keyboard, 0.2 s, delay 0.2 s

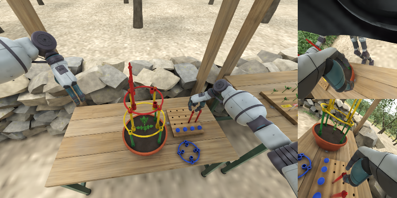R 336 702 573, 0 100 -1, -97 0 25, 7, tips 21 38 153, 24 78 155, 9 54 93. L -368 426 429, 1 100 -2, -77 2 64, 56, tips 22 -19 153, 33 -96 154, 9 -96 154. Head 3 46. Camera 908, 0 72 70, 100 0 0

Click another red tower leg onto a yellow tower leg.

R> f1 x1 L> x1
